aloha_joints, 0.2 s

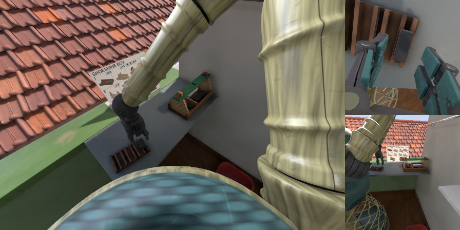R joints 136 0 57 128 -61 -41 66, 426 148 98, 2 1 -100, 57 -82 0, 50. Torso joints 643. Base. Camera 128 -3 609, 66 -3 -75, -5 -100 0
[2.382, -0.001, 0.987, 2.228, -1.064, -0.723, 1.149, 0.45, 0.643, 0.000, 0.000, 0.000]

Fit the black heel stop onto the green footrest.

[2.374, -0.003, 0.983, 2.226, -1.068, -0.720, 1.140, 0.45, 0.643, 0.000, 0.000, 0.000]
